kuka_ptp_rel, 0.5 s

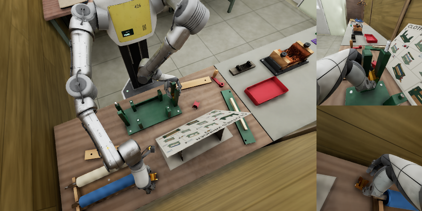R joints 74 34 -76 32 -100 40 -145, 884 -225 883, 4 17 -98, 97 -24 0, 47, tips 13 19 134, 26 82 135, 6 82 135, -11 43 71. L joints 110 14 -119 106 -102 89 39, 532 78 934, 66 2 -75, 4 -100 1, 30, tips 14 -21 134, 26 -67 136, 7 -67 135, -11 -47 60. Torso joints 728. Base. Camera 914 -155 1687, -42 13 -90, 39 92 -5

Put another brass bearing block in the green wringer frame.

R: GRIP(46.4)
L: PTP_REL {A1 -0.05, A2 -0.04, A3 -0.03, A4 -0.13, A5 -0.02, A6 -0.04, A7 -0.07}
L: GRIP(47.8)
L: SET_thumb({thumb_x -0.7, thumb_y 5.1, thumb_z 0.0})
L: SET_index({index_x 0.1, index_y -13.4, index_z 0.2})
L: SET_middle({middle_x 0.1, middle_y -12.9, middle_z 0.0})
L: SET_ring({ring_x 0.0, ring_y 2.8, ring_z 7.9})
